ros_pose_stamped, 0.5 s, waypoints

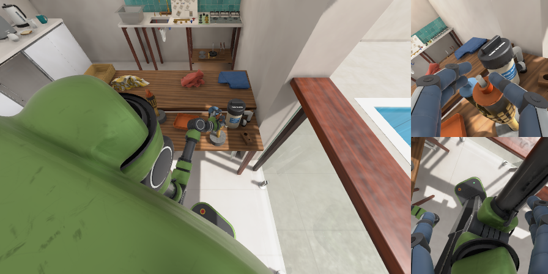R 204 -264 1593, 7 -2 -100, -32 -95 0, 126, tips 0 -75 146, 12 74 147, -12 74 147. L 606 346 1063, 94 21 -25, 5 -85 -53, 27, tips 0 22 145, 12 -20 149, -12 -24 149. Base. Head 40 57. Camera 87 44 1722, 42 35 -84, 64 -77 0
right_pose: {position: {x: 0.2043, y: -0.2636, z: 1.5933}, orientation: {x: 0.986, y: -0.162, z: 0.037, w: 0.006}}
right_gripper: {position: 0.1261}
right_thumb: {thumb_x: 0.0000, thumb_y: -0.0748, thumb_z: 0.1456}
right_index: {index_x: 0.0115, index_y: 0.0736, index_z: 0.1467}
right_middle: {middle_x: -0.0115, middle_y: 0.0736, middle_z: 0.1467}
left_pose: {position: {x: 0.6056, y: 0.3457, z: 1.0628}, orientation: {x: -0.779, y: 0.142, z: -0.563, w: 0.238}}
left_gripper: {position: 0.0265}
left_thumb: {thumb_x: 0.0000, thumb_y: 0.0218, thumb_z: 0.1453}
left_index: {index_x: 0.0115, index_y: -0.0195, index_z: 0.1490}
left_middle: {middle_x: -0.0115, middle_y: -0.0241, middle_z: 0.1495}
base: {forward: 0.0000, left: 0.0000, turn_left: 0.000}
head: {pan: 0.691, tilt: 0.999}

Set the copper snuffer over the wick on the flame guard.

right_pose: {position: {x: 0.2039, y: -0.2638, z: 1.5933}, orientation: {x: 0.986, y: -0.162, z: 0.038, w: 0.006}}
left_pose: {position: {x: 0.5409, y: 0.3936, z: 1.0799}, orientation: {x: -0.797, y: 0.077, z: -0.551, w: 0.235}}
left_gripper: {position: 0.0342}
left_thumb: {thumb_x: 0.0000, thumb_y: 0.0246, thumb_z: 0.1453}
left_index: {index_x: 0.0115, index_y: -0.0249, index_z: 0.1490}
left_middle: {middle_x: -0.0115, middle_y: -0.0292, middle_z: 0.1495}
base: {forward: 0.0000, left: 0.0001, turn_left: 0.000}
